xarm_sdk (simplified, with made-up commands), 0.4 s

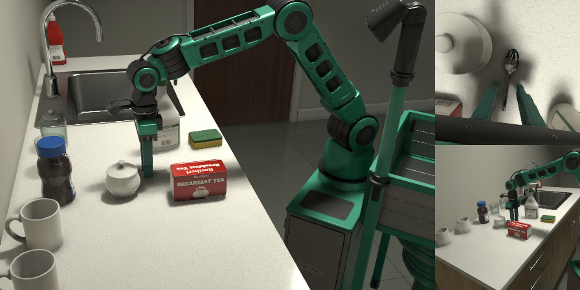R 686 441 14, 0 0 -100, 72 -70 0, 40. Camera -37 1311 701, 44 -76 -48, -86 -51 3
arm.set_servo_cartesian([685.7, 440.6, 13.9, 179.9, 0.0, 46.0])
arm.set_gripper_position(263)

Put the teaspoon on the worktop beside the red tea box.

arm.set_servo_cartesian([684.9, 440.0, 13.9, 179.9, 0.0, 46.0])
arm.set_gripper_position(0)
